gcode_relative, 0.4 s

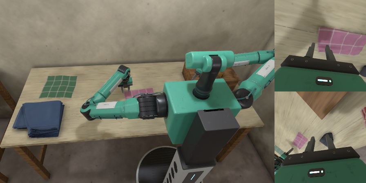R 428 -187 212, 19 25 -95, -57 -76 -32, 39. L 506 330 71, 0 -5 -100, 3 -100 5, 38. Base. Camera -503 401 1169, 67 -11 -74, -12 -99 3

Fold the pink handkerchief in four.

T1 G91 G1 X-28.4 Y-49.6 Z11.9 A-1.3 B1.3 C6.1 S39.0
T2 G91 G1 X-2.2 Y-1.4 Z-23.6 A0.0 B0.1 C1.3 S37.7
